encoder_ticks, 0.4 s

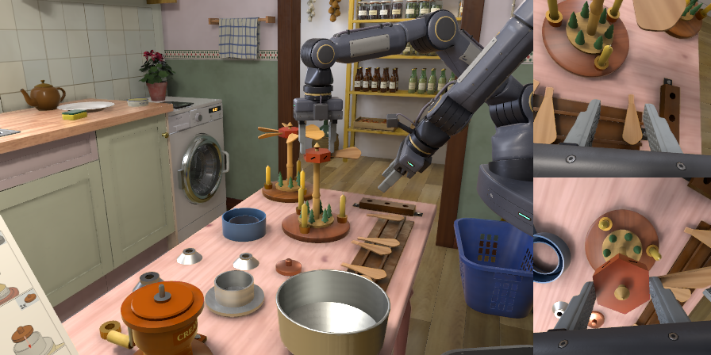R joints -20 59 -13 44 -9 82 104, 633 -94 215, -1 0 -100, -100 -1 1, 59. L joints -41 41 -20 114 -89 -11 94, 469 -52 140, 39 -47 -79, -44 -85 29, 48. Torso joints 514. Base. Camera 831 951 482, -7 -95 -31, -100 7 -1
1821,2717,1903,2553,1947,2984,3228,59,1580,2520,1820,3350,1033,1925,3117,48,514,0,0,2048

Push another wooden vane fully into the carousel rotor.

1834,2716,1937,2550,1916,2989,3023,50,1338,2668,1646,3381,1453,1887,2868,48,514,0,0,2048
